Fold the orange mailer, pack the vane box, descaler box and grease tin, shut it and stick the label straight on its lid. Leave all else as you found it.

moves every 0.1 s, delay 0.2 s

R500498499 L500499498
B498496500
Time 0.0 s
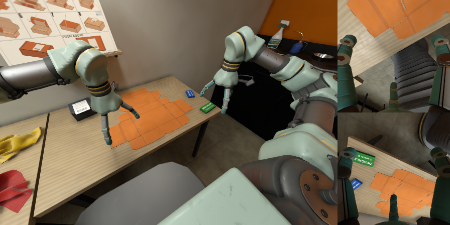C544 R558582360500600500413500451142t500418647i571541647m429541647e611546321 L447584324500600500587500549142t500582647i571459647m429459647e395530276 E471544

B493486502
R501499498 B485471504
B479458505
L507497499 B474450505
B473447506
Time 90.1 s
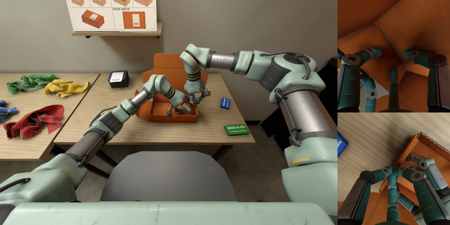C550 R534606358524597499403524503000t500490648i505500645m493499645e581543323 L527620359569572499428569502049t500529645i529483647m470483647e437596315 E500550

R502517500
R503520500i499503501 Lm496494501
R503522500t500507496i499504501m501504501 Lt500532504m497494501
R504524500
Rt500509496i496504501m503504501 Lm498494501
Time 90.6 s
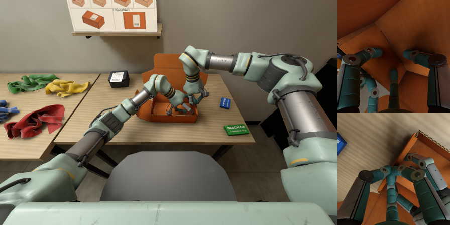C550 R534607359524597500403524503002t500488648i506497642m493496642e580544324 L528620360569572499428569503050t500529645i529483647m469484647e437596315 E500550

Rt500514494i491501499m509502499 Li499499501
R505522500t500512496i494504502m506504502 Lt500532503m499494500
Ri493504502 Li499499500
Rt500513495m506504501 Lt500533503m500494501
Ri493504501m507504501
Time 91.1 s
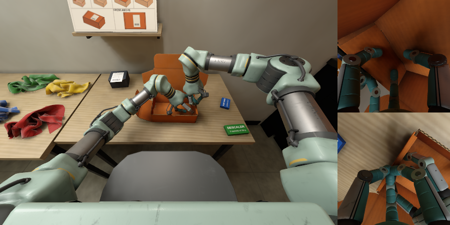C550 R533607360524597501403524503003t500487649i506495641m493495641e580545325 L528620360569572499428569503049t500530645i529484647m469484647e437596316 E500550

Lm501494501
Ri492504501
R506519499i494503501m505503501 L502512498t500539501i506495500m496490500
R506510499t500505497i501507503m499507503 L501506498t500547498i513491500m490486500
R506500500t500493497i511513504m489513504 L495499499t500549498i515490500m488485500
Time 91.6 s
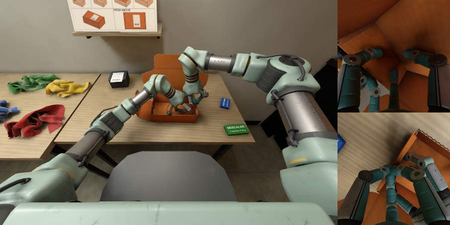C550 R533607360524597501403524503003t500487649i506495642m494495642e580545325 L528620360570572499428570503049t500530645i528484647m469484647e437596316 E500550

R506490500t500487497i518517504m483516504 L482491500t500548498i515489500m487483500
R504482499t500487499i520516505m481518505 L468483500500500501500i513488500m487483500
R501482498i520516505m481516505 L456471500500500503500t500539497m490486500
R497486497500500503500i509508502m491509502 L447460500500500505500t500520499i492505499m507505499
R489490498500500509500i501502500m499502500 L444451500500500507500t500483500i470519494m530523493
